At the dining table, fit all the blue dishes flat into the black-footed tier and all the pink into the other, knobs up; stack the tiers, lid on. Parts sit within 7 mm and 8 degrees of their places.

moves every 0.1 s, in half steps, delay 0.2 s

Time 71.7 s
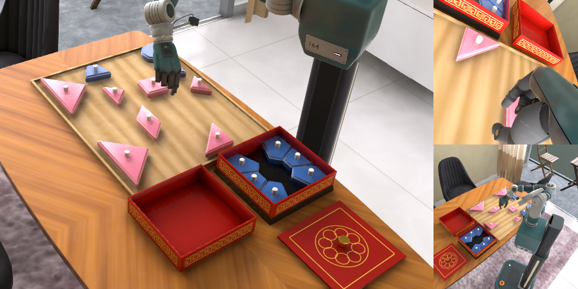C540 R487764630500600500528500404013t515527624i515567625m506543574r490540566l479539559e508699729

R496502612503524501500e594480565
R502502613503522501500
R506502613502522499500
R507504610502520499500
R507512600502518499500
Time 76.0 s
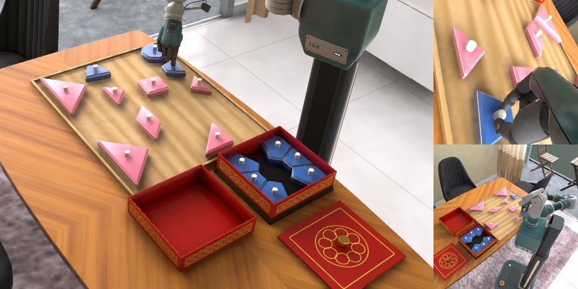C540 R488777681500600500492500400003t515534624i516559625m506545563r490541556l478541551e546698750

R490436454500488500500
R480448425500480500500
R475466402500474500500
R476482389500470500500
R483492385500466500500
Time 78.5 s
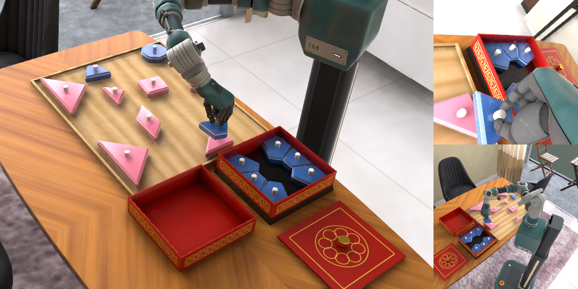C540 R526760582500600500598500482003t515534623i516559625m506545563r490543556l478542551e482710661

R595506482499474498500e520502428
R571510488500482500500
R546512494498488501500
R521510499
R507502500
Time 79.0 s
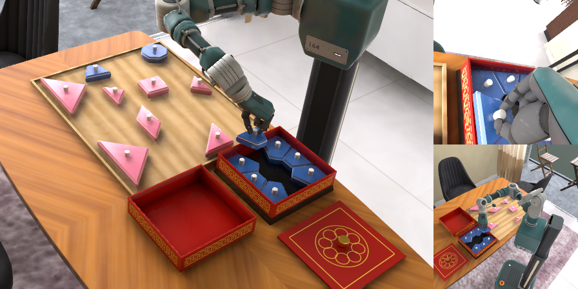C540 R551760576500600500600500508003t515534623i516559625m506545563r490543556l478542551e487712640

R503500501
hold
Rt502507499r500500499
hold
hold
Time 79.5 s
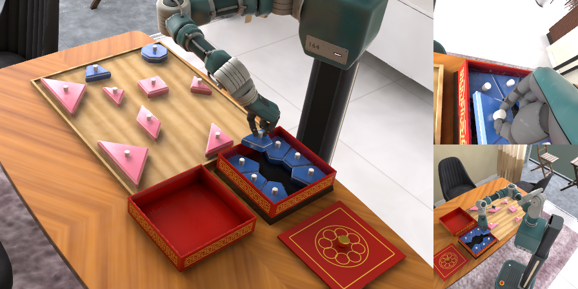C540 R553761576500600499599500510003t515534623i516559625m506545563r490543556l478542551e488713639

R504502502
hold
hold
hold
R500502500
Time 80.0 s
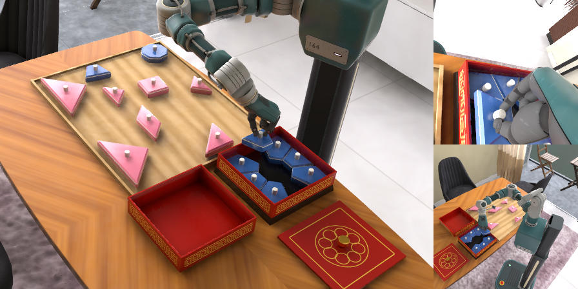C540 R554761576500600499600500510003t516534624i516559625m506545563r490543556l478542551e488713639

R499504498500498500500
R501510497
R502518499
R503530501
R501536502
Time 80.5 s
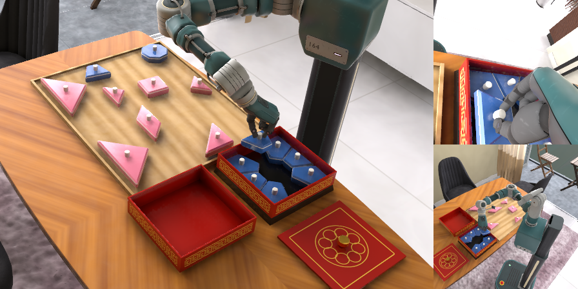C540 R553763576500600500599500511003t516534624i516559625m506545563r490543556l478542551e488714639

R503538501498500501500t500507498
R503538501
R503534501e502506499
R503528501e502502496
R503520501
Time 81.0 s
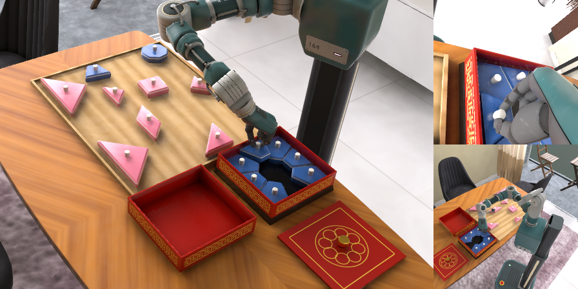C540 R553772576500600499599500511003t515534624i516559625m506545563r490543556l478542551e488718639

R501514502
hold
hold
Rt500505499i501495499
Rt500502500i500498500
Rt500499500i500501500
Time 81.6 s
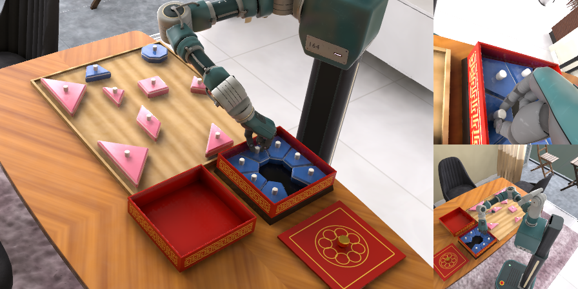C540 R553775576500600499599500511004t515534624i516561625m506545563r490543556l478542551e489719639

Rt500498500
Rt500498500i500502500
Rt500497500i500502500
Ri499502500
Rt500497500m500500502r500499502l500499501
Ri499502500m500498504r500499504l500498504
Rm500499507l501497504
R503500501i500501500m500499504r500499506l501499505
R503486501m500500503r500500504
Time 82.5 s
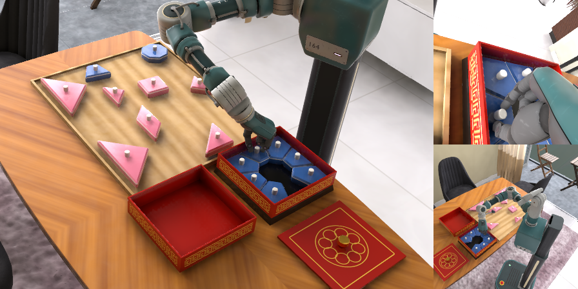C540 R553776576500600499599500511010t515529624i515564625m506544565r490542558l478541552e489719639

R503470501t500498500i500502500m500500502r500500503l500500503
R499458503r500500502
R493454507501504502500i500501500m500500502l500500502
R474464519500514500500m500500502r500500502
R453480535500524500500m500500502r500499501l501500501e476476570
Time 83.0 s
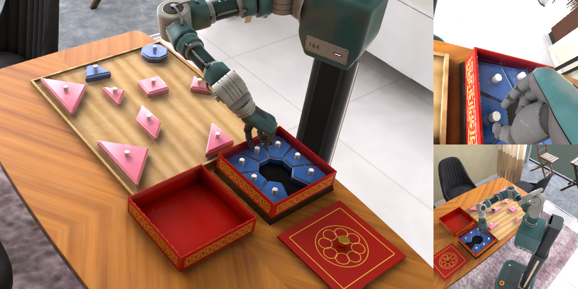C540 R553769576500600499599500511012t514528624i515567625m507543570r490541564l478539558e488716640

R433494548500532500500m500500502r500499501
R426498555500536500500m500500502r500499501
R421502558502538499500
R418500558500538500500
R419502559501538502500
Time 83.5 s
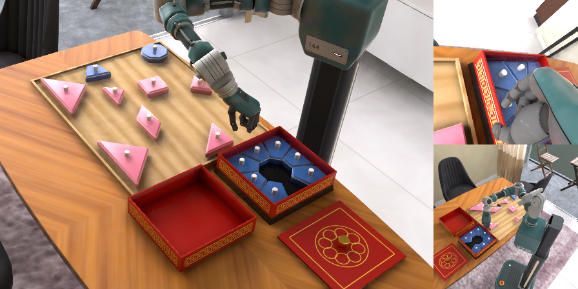C540 R539765586499600499599500488012t514527624i515567625m507543573r490540566l479539559e483712659

R419502559501538502500
R419500559500540500500
R418500560500540500500
R418500560501538502500
R419502559501538502500
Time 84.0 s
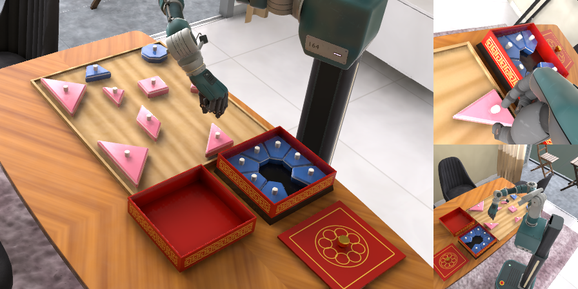C540 R515764603499600499587500451012t514527624i515567625m507543574r490540566l479539559e486708694

R419502559500540500500
R419500559500540500500
R419500559500538500500
R418500560501538502500e532488553
R418500560501540502500e531492549
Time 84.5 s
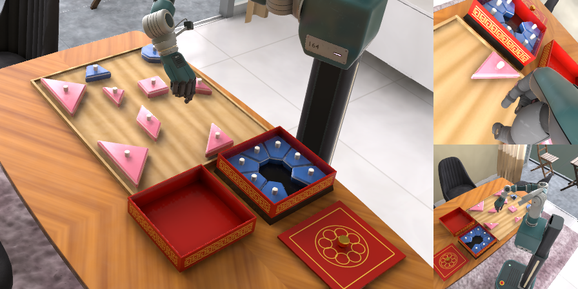C540 R493764618499600500564500423012t514527624i515567625m507543574r490540566l479539559e495703714

R419500559500540500500
R419500559500538500500
R419502559500538500500
R419500559501540502500
R419500559501540502500
